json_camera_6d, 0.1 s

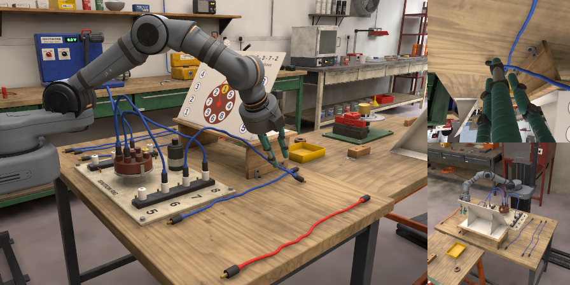R 182 40 1019, 37 69 62, -92 35 16, 33. Base. Camera 446, -1 -96 -29
{"arm": {"position": [0.182, 0.040, 1.019], "rotation": [0.107, 0.632, -0.768, -0.924, 0.348, 0.158], "gripper": 0.033}, "base": [0.000, 0.000, 0.000]}

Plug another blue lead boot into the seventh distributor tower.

{"arm": {"position": [0.197, 0.044, 1.024], "rotation": [-0.098, 0.688, -0.719, -0.901, 0.245, 0.358], "gripper": 0.033}, "base": [0.000, 0.000, 0.000]}
